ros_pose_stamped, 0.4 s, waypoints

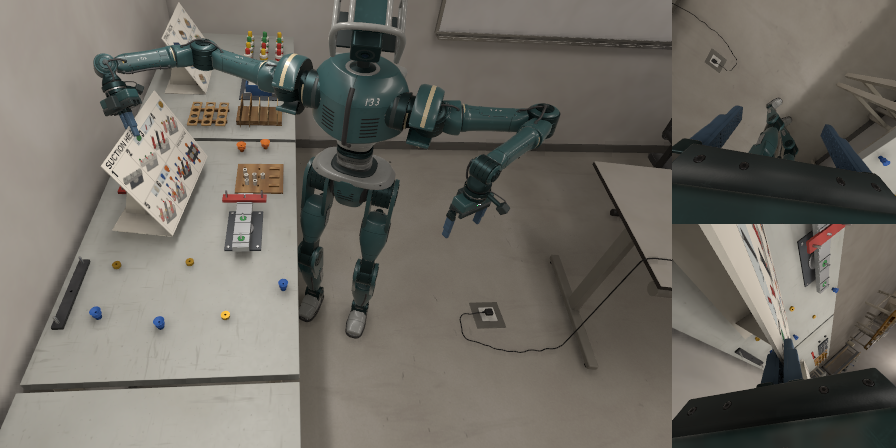R 326 -627 1149, 39 54 -74, -24 84 49, 3. L 262 402 1090, 0 0 -100, 77 -64 0, 110. Base. Camera 1216 276 1970, -67 -17 -72, -32 94 7
right_pose: {position: {x: 0.3264, y: -0.6269, z: 1.1488}, orientation: {x: -0.060, y: 0.932, z: 0.277, w: 0.228}}
right_gripper: {position: 0.0027}
left_pose: {position: {x: 0.2623, y: 0.4017, z: 1.0903}, orientation: {x: 0.906, y: 0.423, z: 0.002, w: 0.001}}
left_gripper: {position: 0.1100}
base: {forward: 0.0000, left: 0.0000, turn_left: 0.000}

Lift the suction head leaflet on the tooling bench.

right_pose: {position: {x: 0.3267, y: -0.6213, z: 1.1588}, orientation: {x: 0.139, y: 0.923, z: 0.228, w: 0.277}}
right_gripper: {position: 0.0005}
left_pose: {position: {x: 0.2627, y: 0.4023, z: 1.0908}, orientation: {x: 0.906, y: 0.423, z: 0.010, w: 0.001}}
base: {forward: 0.0000, left: -0.0001, turn_left: 0.001}
